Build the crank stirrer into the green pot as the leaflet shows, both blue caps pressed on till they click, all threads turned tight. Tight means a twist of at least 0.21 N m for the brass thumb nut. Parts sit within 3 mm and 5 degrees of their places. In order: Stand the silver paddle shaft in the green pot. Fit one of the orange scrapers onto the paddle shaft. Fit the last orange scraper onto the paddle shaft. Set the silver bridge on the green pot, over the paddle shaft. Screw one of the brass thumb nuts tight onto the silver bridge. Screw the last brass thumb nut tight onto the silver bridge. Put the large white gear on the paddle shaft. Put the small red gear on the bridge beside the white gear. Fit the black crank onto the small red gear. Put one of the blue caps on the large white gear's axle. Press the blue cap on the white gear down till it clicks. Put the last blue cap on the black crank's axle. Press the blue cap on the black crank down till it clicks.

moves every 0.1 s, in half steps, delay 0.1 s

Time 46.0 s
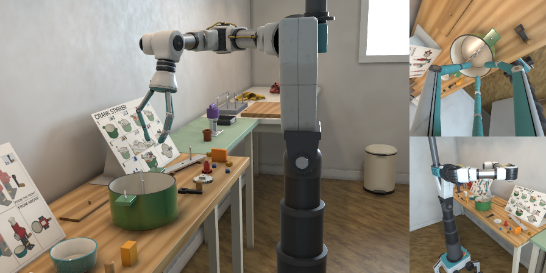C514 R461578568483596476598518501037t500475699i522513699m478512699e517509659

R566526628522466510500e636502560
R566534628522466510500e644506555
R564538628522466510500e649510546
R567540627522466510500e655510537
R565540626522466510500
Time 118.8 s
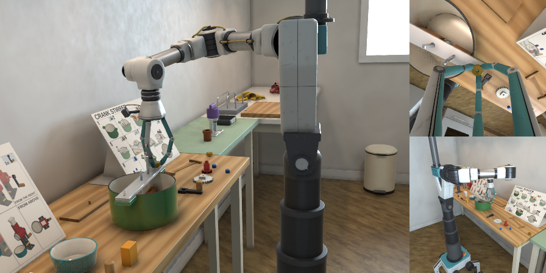C514 R455602581500600500534500594021t500483699i514508699m486511700e506511651

R502498494500562500500
Ri479491492m519480491
hold
hold
hold
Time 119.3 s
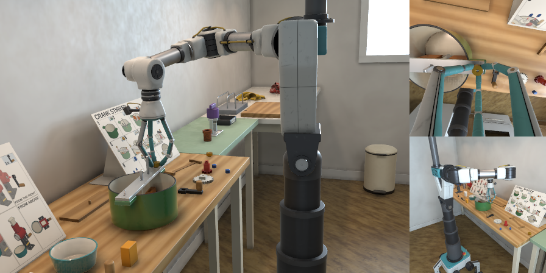C514 R455602581500600500566500575021t500483699i514508699m486511700e506511651

R503498492500520500500t500519493i475488489m524476487
R503498492500544500500t500528489i465482482m534471480
R503498492500562500500t500529488i463482481m535470479
R503496492500570500500
R503496492500572500500e502498501
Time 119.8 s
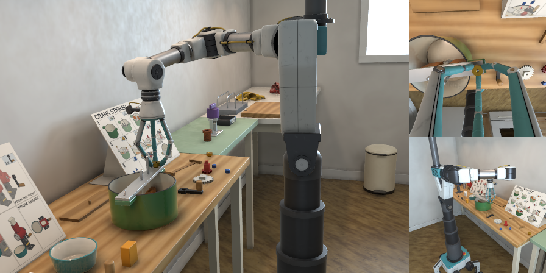C514 R455602581500600500581500558020t500484699i513508699m486511699e506512651

R503496492500574500500
R503498492500574500500
R503498492500576500500i462483481m533468479
R502496494500576500500
R500496494500576500500
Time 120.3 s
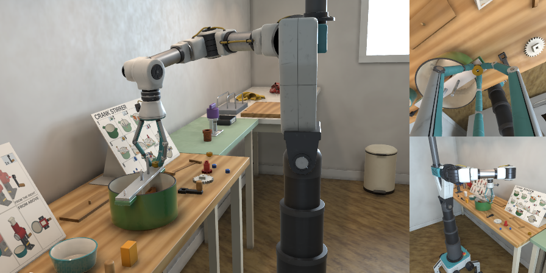C514 R456602581500600500599500512020t500483699i514506699m488512699e506512651

R500496494500576500500i461486482m531467480
R500496494499572502500
R501498496500488500500i460488482m530465480
hold
R501498496
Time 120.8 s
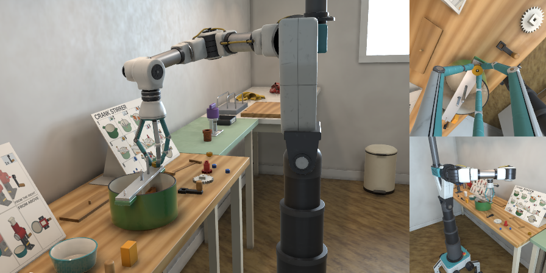C514 R456602581500600500598500481020t500483699i513508699m487510699e506513651

hold
Ri464484482
R500498494500502500500
R500498494500524500500i466483483m535469479
R500498494500546500500
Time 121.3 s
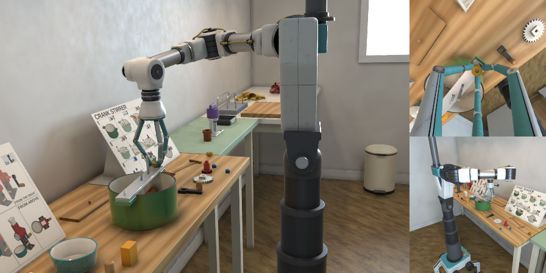C514 R456602581501600500600499490020t500483699i511509699m484509700e506513651

R500498494500564500500e503496503
R500498494500572500500
R500498494502576501500
R499498496502576501500
R499498496502576501500
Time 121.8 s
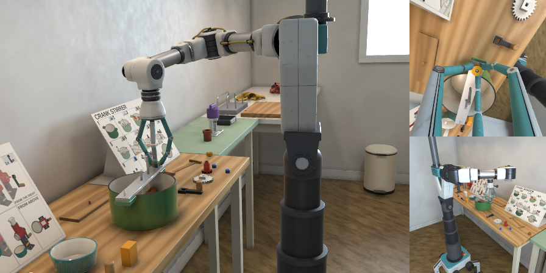C514 R456602581501600500586499450020t500483699i512507699m485509700e506512651

R499498496499572502500
R499498497499560502500
R499498497500546500500i463488483m532466479
R503498499500488500500
Rt500529489i462491483m529464479
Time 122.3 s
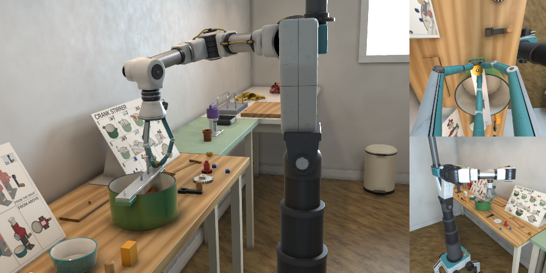C514 R456602581500600500559499420020t500483699i515505699m489512699e506513651

R503498499
hold
Rm531464478
R501498498500504500500
R501498498500514500500
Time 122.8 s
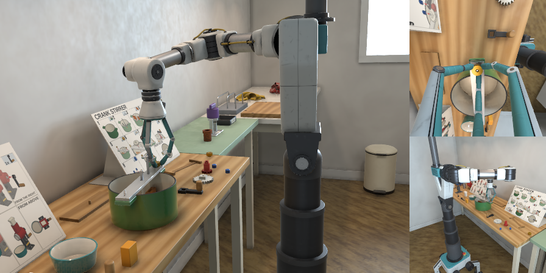C514 R456602581501600499569499428020t500483699i513507699m487511699e507513652

R501498498502524501500
R501498498502530501500i463490483m530463478
R501498498502530501500
R501498498500522500500
Ri463492484m529462478
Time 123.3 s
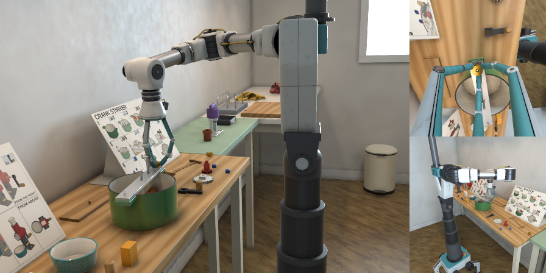C514 R456602581500600500558500419020t500483699i514506699m487511699e507514651

hold
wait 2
R501496498t500518494i478493492m522481489
R501494498t500503499i496499499m503496499
R501492498t500499500i500501500m499500500
R503488497t500498500i500501500m498499500
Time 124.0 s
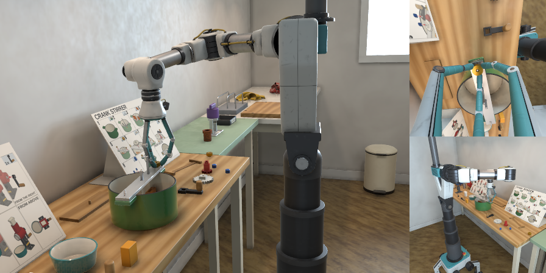C514 R456602581500600500555499417022t500482699i516507700m488513700e507514652

R503482497t500498500i500501500m498499500
R503476497t500498500i501501500m498499500
R501480496t500493500i507505499m492502499
Rt500493500i508506499m491502499
Ri506505500m493501500
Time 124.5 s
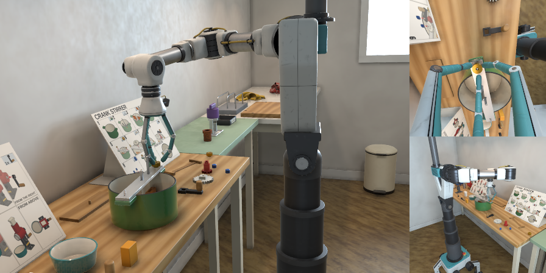C514 R456599581500600500555499416034t500476699i520510699m481514699e507512652

hold
Rm500499500
Rt500500501
hold
hold
R503498499
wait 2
R503476503500498500500
R507456511500496500500
R517446542500484500500e541472532
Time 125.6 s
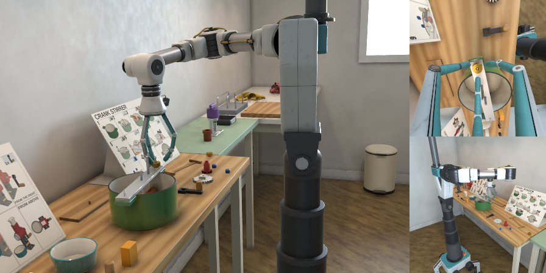C514 R456598581500600500555499416042t500473700i524514699m476514699e507512652

R529456577500472500500e570472553
R539480608500460500500e597486565
R546506625500454500500
R549524633500452500500
R551530636502450501500
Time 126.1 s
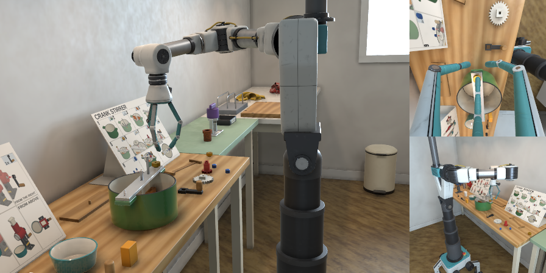C514 R461592596500600499570499428042t500473700i524514699m476514699e520508661

R551534636502450501500
R551534636503450499500
R550534637503450499500
R550534637502448501500
R550536637500448500500
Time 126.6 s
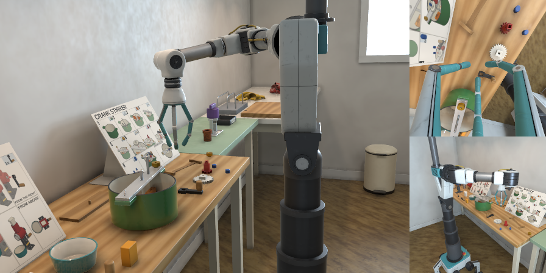C514 R471598623500600500589500455042t500473700i524514699m476514699e544511671

R551536636500448500500e603502516
R550536637500450500500
R550534637502450501500
R550534637502448501500
R552534638502448501500
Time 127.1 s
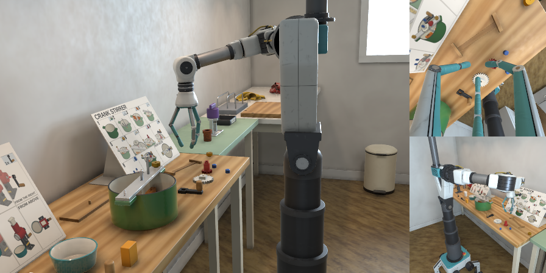C514 R480606650500600499599500488042t500473700i524514699m476514699e564512674

R550534637502448501500
R550534637502450501500
R550534637502450501500
R551534636502450501500
R548532630502450501500
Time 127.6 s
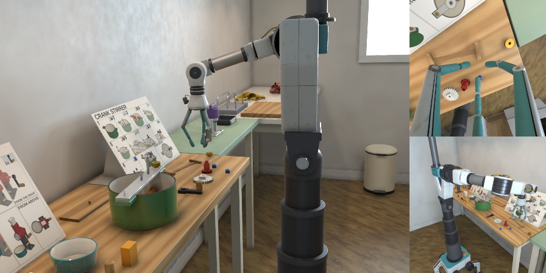C514 R490613678500600500597500522042t500473700i524514699m476514699e575513673

R544528618502454501500
R535522596502464501500
R528516570502474501500
R517508540502484501500
R508502518
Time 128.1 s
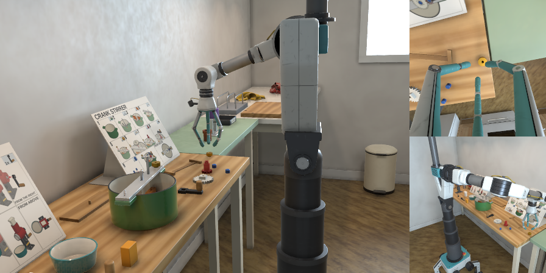C514 R498619700500600500587500549042t500473700i524514699m476514699e578514673

hold
R503498499500498500500
hold
R501496496
R501496496
